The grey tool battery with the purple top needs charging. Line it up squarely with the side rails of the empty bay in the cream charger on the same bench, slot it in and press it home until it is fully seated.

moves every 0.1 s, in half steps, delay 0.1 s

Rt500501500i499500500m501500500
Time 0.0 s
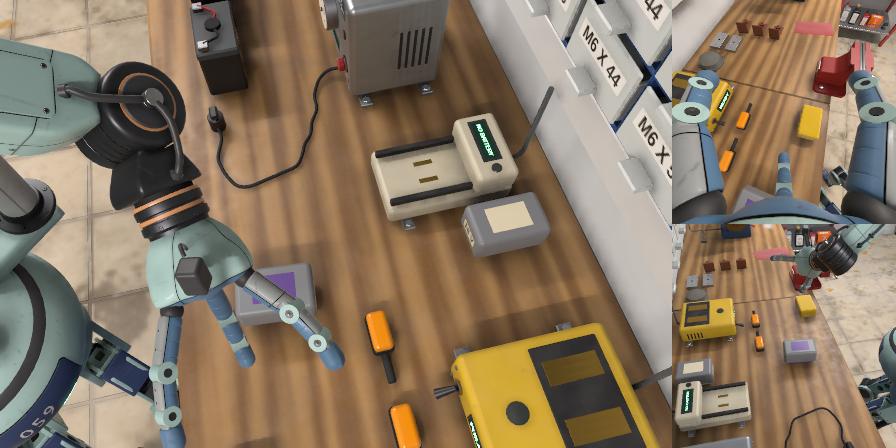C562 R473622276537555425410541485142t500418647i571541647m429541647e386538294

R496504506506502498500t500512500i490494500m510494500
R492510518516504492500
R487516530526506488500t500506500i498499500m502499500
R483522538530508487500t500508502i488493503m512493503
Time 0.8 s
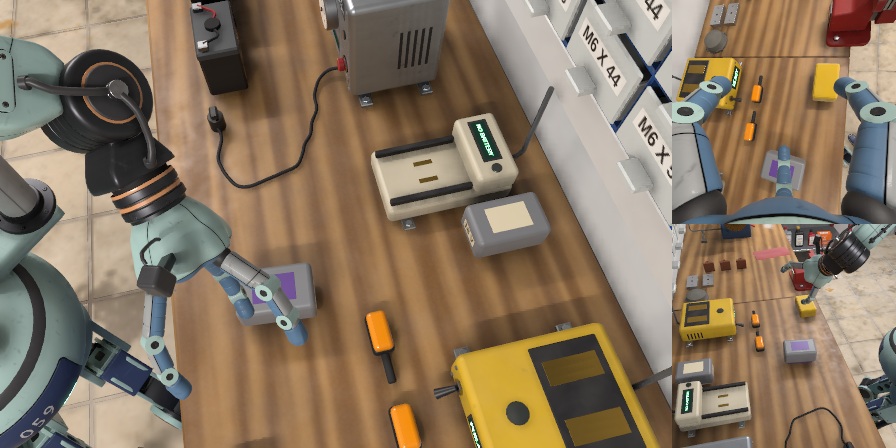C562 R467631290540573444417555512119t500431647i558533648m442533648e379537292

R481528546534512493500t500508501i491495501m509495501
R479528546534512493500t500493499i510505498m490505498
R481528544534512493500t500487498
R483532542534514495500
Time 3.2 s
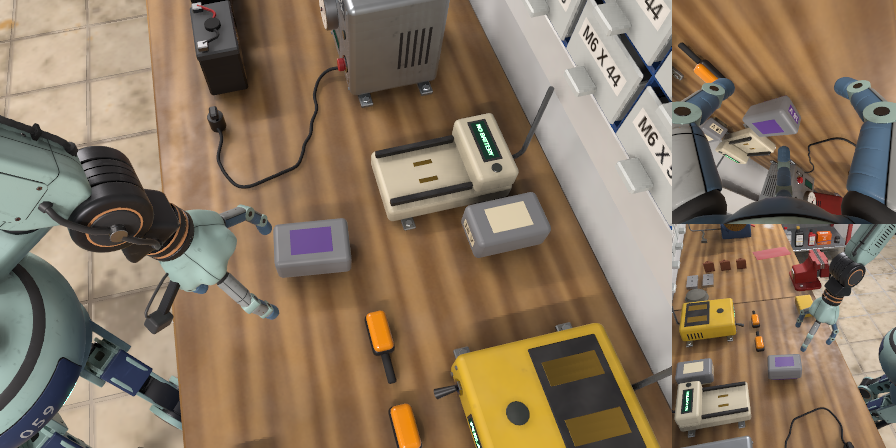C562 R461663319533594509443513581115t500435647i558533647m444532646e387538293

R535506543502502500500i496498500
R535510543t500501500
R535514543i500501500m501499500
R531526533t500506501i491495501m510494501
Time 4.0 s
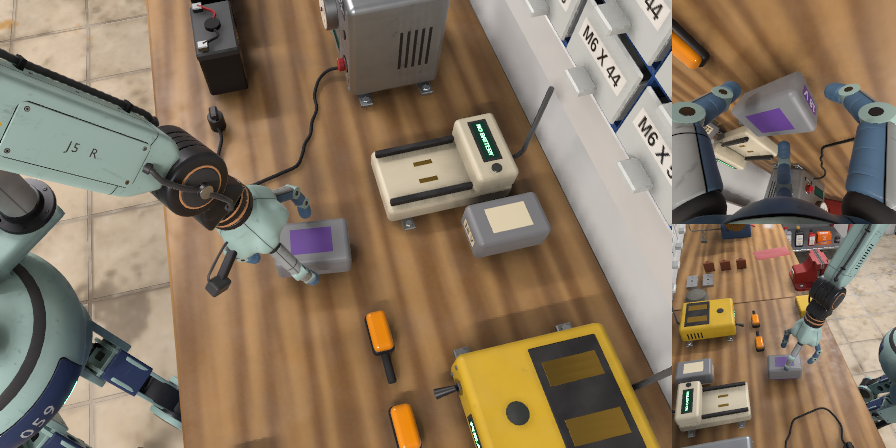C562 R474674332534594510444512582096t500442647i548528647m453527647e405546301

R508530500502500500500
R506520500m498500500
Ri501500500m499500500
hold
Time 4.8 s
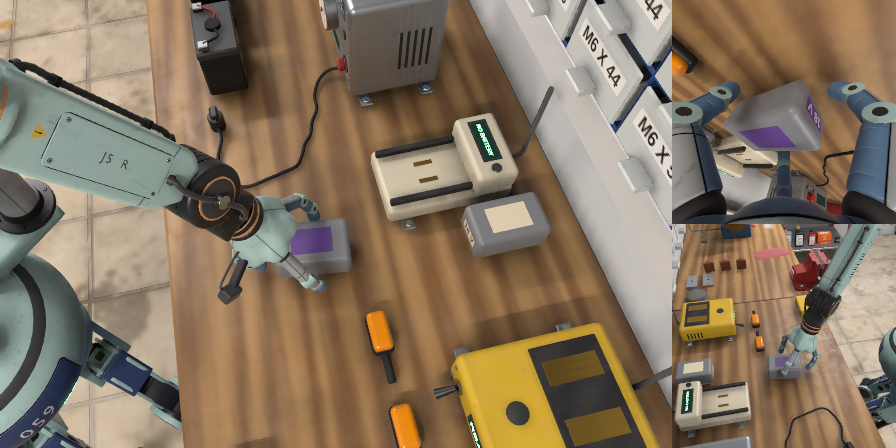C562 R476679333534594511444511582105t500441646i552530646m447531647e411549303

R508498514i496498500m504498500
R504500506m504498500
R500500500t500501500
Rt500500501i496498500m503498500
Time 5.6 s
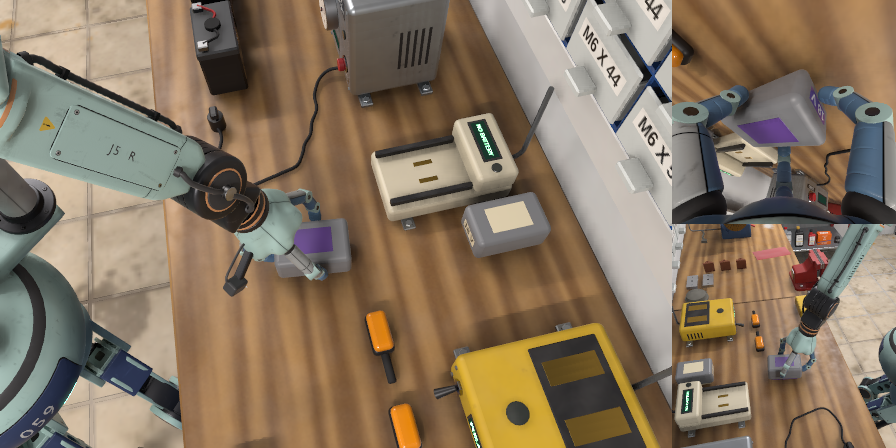C562 R478679335534594511444511582081t500451647i542525647m458524647e412550304

Rt500507499i490494498m509494498
Rt500521495i472484492m527484492
Rt500534489i456475481m541475481
Rt500537487i455474478m544473477
R502496500
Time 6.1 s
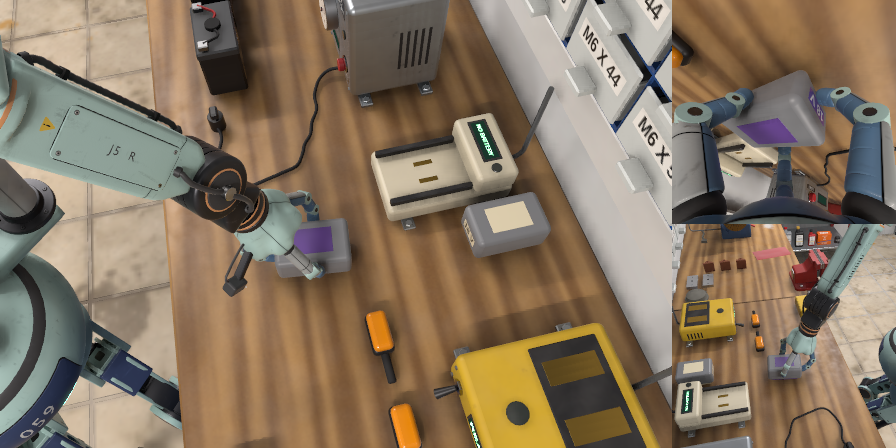C562 R478679335533594510444511582076t500454646i540523646m461524647e412550304

R502482502t500535488
R504462504
R508442510500498498500i456475479
R516428518500496500500
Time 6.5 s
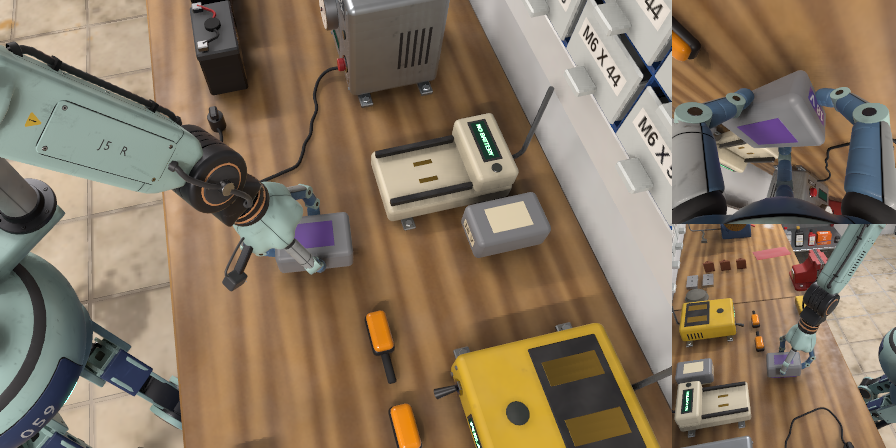C562 R478674336533594510444511582075t500455646i540523646m461524646e410549304

R531432537500494500500
R549442557500492500500
R559468569500492500500
R567484577502494498500
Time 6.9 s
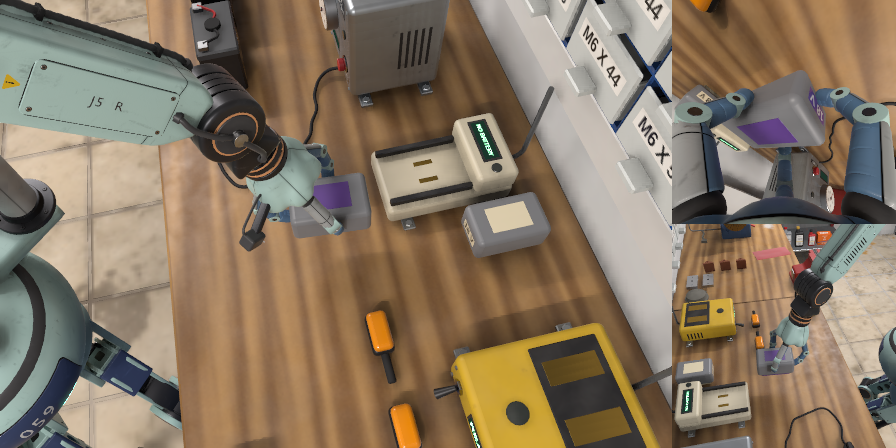C562 R486661345532594512440511579075t500455646i539523646m461524646e407547305

R571498573502494498500
R573504565500494498500
R571510549500494498500
R565510537502494498500
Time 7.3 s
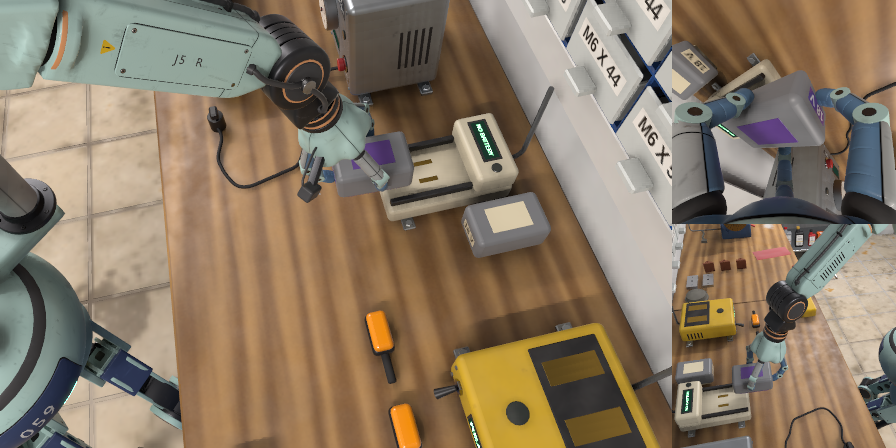C562 R501661361531594513436511576075t500455646i539523646m461524646e417555314

R556508523502496496500
R542506511502496496500
R522502502
hold
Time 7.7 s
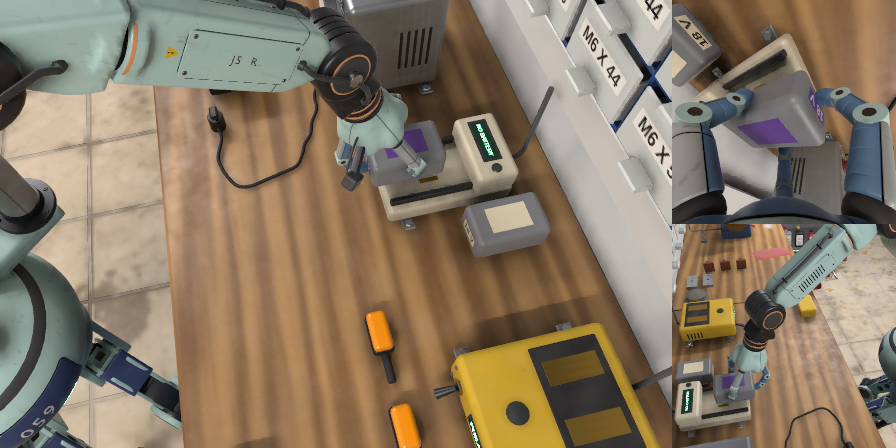C562 R513664365531594515434510574075t500455646i539523646m461524646e426564318

hold
R498496500
R500498500
R502506502500502500500i456476479m542472478
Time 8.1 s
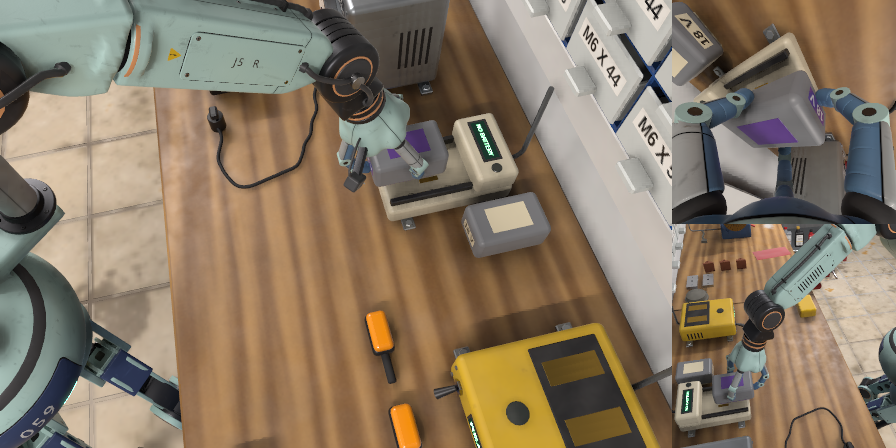C562 R513664365532594515434511574075t500455646i539523646m461524646e426564318

R506512502498502500500
R510516502
R514514502500500500500
R516512502
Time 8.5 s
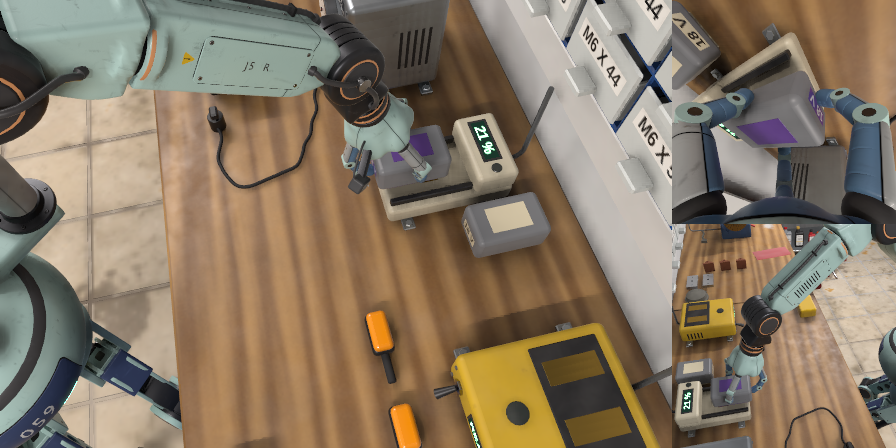C562 R515668366531594514434511575075t500455646i539524646m461523646e429568320

R518510504
R522504504
R524500504
R520498504
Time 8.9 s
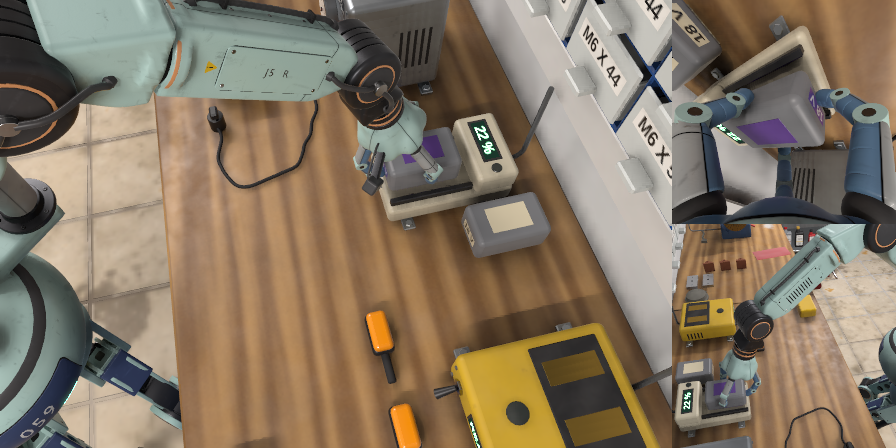C562 R519670367531594514435511575075t500455646i539524646m461523646e432571321

R518500502
R516500502
R514502502
R510506502
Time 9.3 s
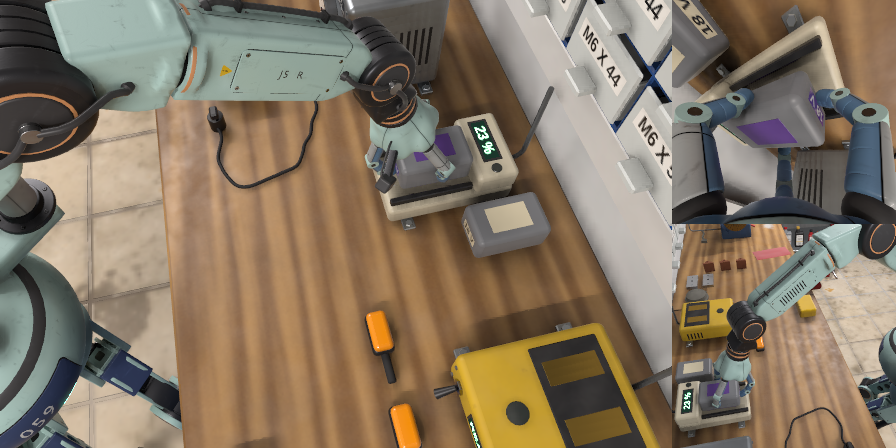C562 R523670368531594514435511575075t500455646i539524646m461524646e434575322

R512508504
R512508504
hold
hold
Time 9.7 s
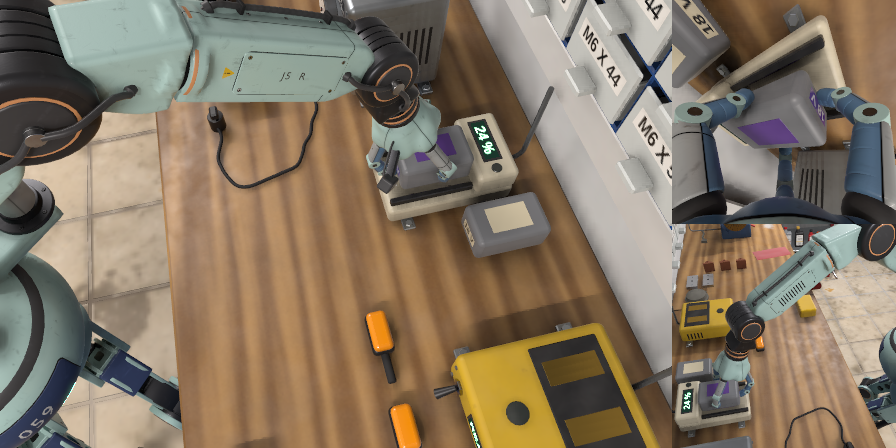C562 R523670368531594514435510575075t500455646i540524646m462525646e435576322

R508508504t500518496i475486494m523483493
R504506502t500499500i499500500m500500501
R502504500t500498500i501501500m498501500
R498502500t500496500i503502500m497502500
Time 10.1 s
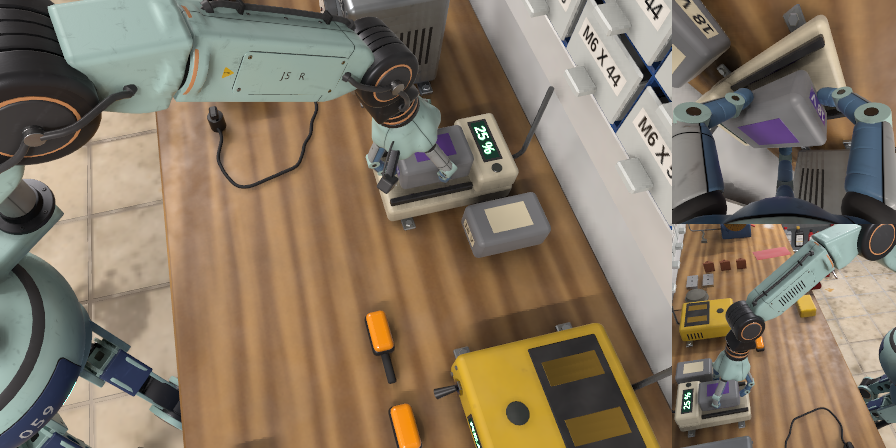C562 R523670368531594514435510575079t500454646i542525646m461526647e434575322

R496498500t500490500i507504500m491503500
R496494500t500478500i518510500m481508500
R494484498t500484500i513507500m485506500
R490472498t500492500m492504499
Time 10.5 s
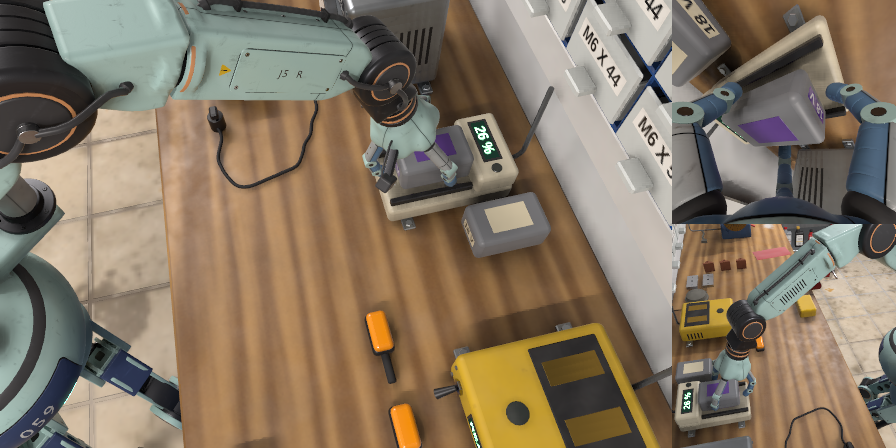C562 R522668367531594514435511575114t500434646i556533647m444533647e433573321

R482454498i501500500
R476438496
R466426491
R456422489m500499500
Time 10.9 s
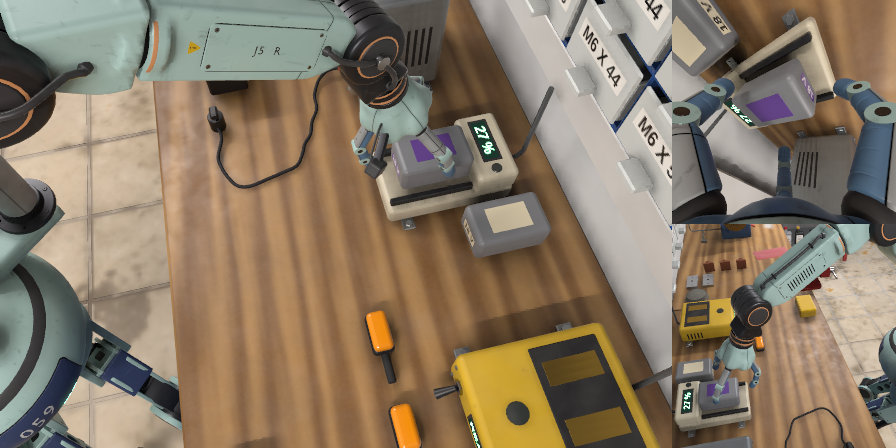C562 R517656366532594514435511575117t500434646i557533646m443534646e427565319

R448420489
R444426491
R450438491
R460454491
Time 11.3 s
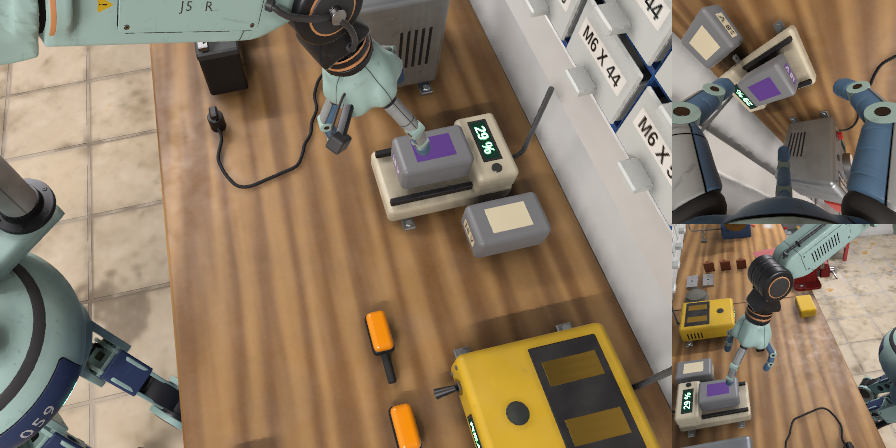C562 R507641364532594514435511575116t500434646i557533646m443533646e418556315

R478476496
hold
hold
hold
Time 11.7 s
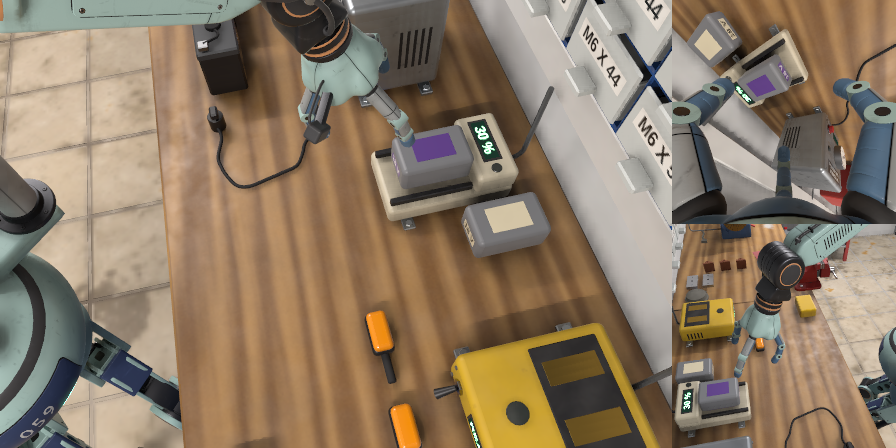C562 R503636363532594514435511575116t500434646i557533646m443533646e412551312

hold
hold
hold
hold
hold
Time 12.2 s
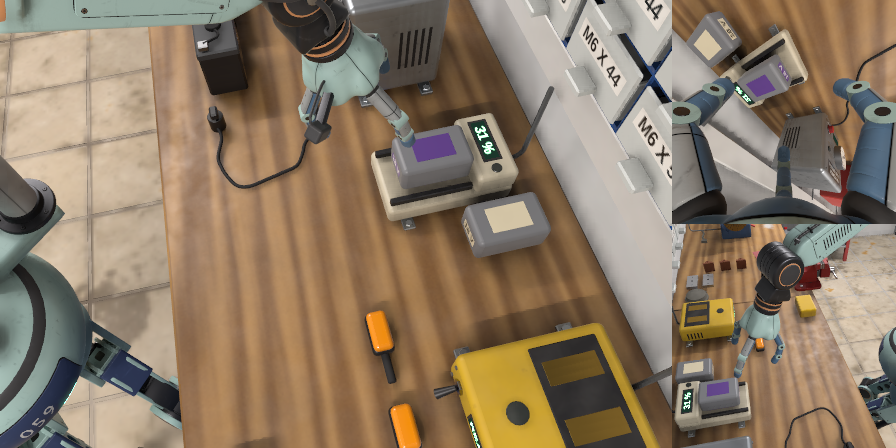C562 R503636363531594514435511575116t500434646i557533646m443533646e412551312

hold
hold
hold
hold
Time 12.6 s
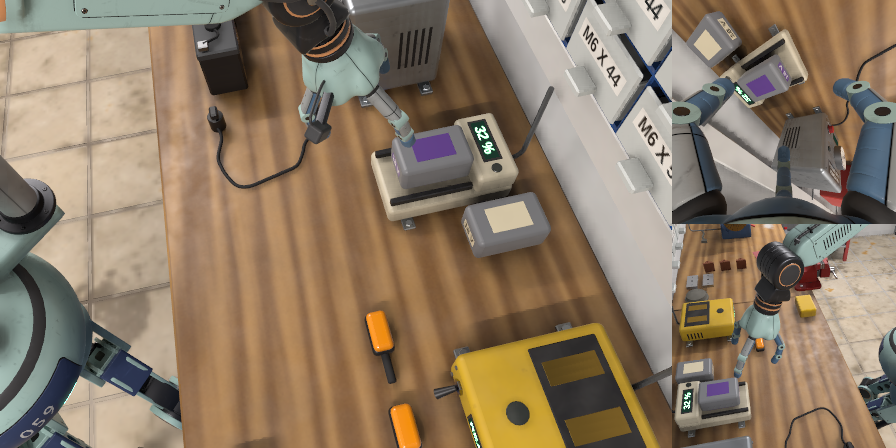C562 R503636363531594514435511575116t500434646i557533646m443533646e412551312

hold
hold
hold
hold
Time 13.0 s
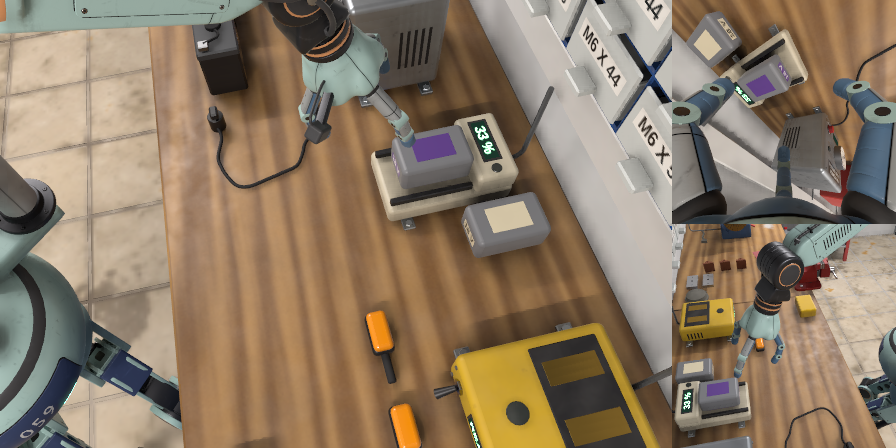C562 R503636363531594514435511575116t500434646i557533646m443533646e412551312

done
